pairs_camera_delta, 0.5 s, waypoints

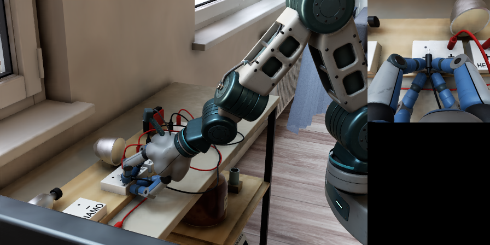R -107 128 1112, -68 50 54, 73 33 60, 21, tips 0 -20 158, 20 0 159, 0 20 158, -19 0 157. Base. Camera 576, 0 -93 -37

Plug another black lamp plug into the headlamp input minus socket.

position x=+3 y=+1 z=-1 rotation rx=-0.2 ry=+0.2 rz=-0.2 grip=-14 thumb thumb_x=+0 thumb_y=+6 thumb_z=-3 index index_x=-10 index_y=+0 index_z=-5 middle middle_x=+0 middle_y=-8 middle_z=-4 ring ring_x=+7 ring_y=+0 ring_z=-4
